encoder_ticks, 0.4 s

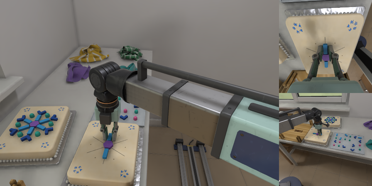R joints -20 86 90 90 0 -86 55, 650 219 65, 0 0 -100, -57 -82 0, 17. Torso joints 698. Base. Camera 208 379 538, 72 -44 -54, -51 -86 3
1820,3026,90,90,2049,1073,2669,17,698,0,0,2048

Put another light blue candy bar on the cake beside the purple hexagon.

1821,3039,90,90,2049,1059,2668,17,698,0,0,2048
